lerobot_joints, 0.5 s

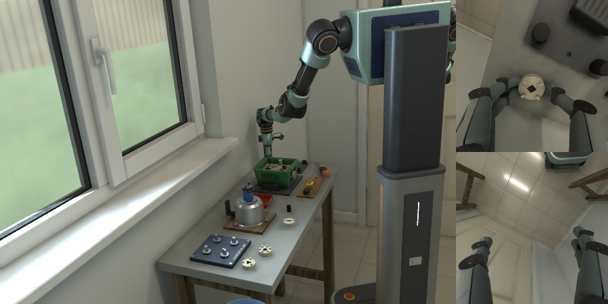R joints 37 15 59 12 -97 -98, 599 -368 164, 0 0 -100, 0 100 0, 126, tips 0 -75 146, 12 74 147, -12 74 147. L joints 25 15 52 13 -77 -19, 528 374 17, 0 0 -100, -99 17 0, 37, tips 0 28 146, 12 -26 147, -12 -26 147. Torso joints 870. Base. Camera -1371 730 745, 94 -8 -33, -12 -99 -10
{"right_j1.pos": 37.5, "right_j2.pos": 14.7, "right_j3.pos": 58.6, "right_j4.pos": 11.6, "right_j5.pos": -96.9, "right_j6.pos": -97.6, "right_grip.pos": 100, "right_thumb_x.pos": 0.0, "right_thumb_y.pos": -74.9, "right_thumb_z.pos": 145.6, "right_index_x.pos": 11.5, "right_index_y.pos": 73.6, "right_index_z.pos": 146.7, "right_middle_x.pos": -11.5, "right_middle_y.pos": 73.6, "right_middle_z.pos": 146.7, "left_j1.pos": 24.8, "left_j2.pos": 14.6, "left_j3.pos": 51.5, "left_j4.pos": 13.5, "left_j5.pos": -77.2, "left_j6.pos": -19.0, "left_grip.pos": 29, "left_thumb_x.pos": 0.0, "left_thumb_y.pos": 28.0, "left_thumb_z.pos": 146.0, "left_index_x.pos": 11.5, "left_index_y.pos": -26.3, "left_index_z.pos": 147.0, "left_middle_x.pos": -11.5, "left_middle_y.pos": -26.1, "left_middle_z.pos": 147.0, "t1.pos": 869.6, "forward.pos": 0.0, "left.pos": 0.0, "turn_left.pos": 0.0}

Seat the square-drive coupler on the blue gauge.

{"right_j1.pos": 37.5, "right_j2.pos": 14.7, "right_j3.pos": 58.7, "right_j4.pos": 11.6, "right_j5.pos": -96.9, "right_j6.pos": -97.6, "right_grip.pos": 100, "right_thumb_x.pos": 0.0, "right_thumb_y.pos": -74.9, "right_thumb_z.pos": 145.6, "right_index_x.pos": 11.5, "right_index_y.pos": 73.6, "right_index_z.pos": 146.8, "right_middle_x.pos": -11.5, "right_middle_y.pos": 73.6, "right_middle_z.pos": 146.7, "left_j1.pos": 24.7, "left_j2.pos": 14.5, "left_j3.pos": 51.6, "left_j4.pos": 13.4, "left_j5.pos": -77.0, "left_j6.pos": -18.9, "left_grip.pos": 14, "left_thumb_x.pos": 0.0, "left_thumb_y.pos": -3.4, "left_thumb_z.pos": 131.6, "left_index_x.pos": 11.5, "left_index_y.pos": -0.7, "left_index_z.pos": 137.1, "left_middle_x.pos": -11.5, "left_middle_y.pos": -0.5, "left_middle_z.pos": 137.1, "t1.pos": 869.5, "forward.pos": -0.1, "left.pos": -0.1, "turn_left.pos": 0.0}
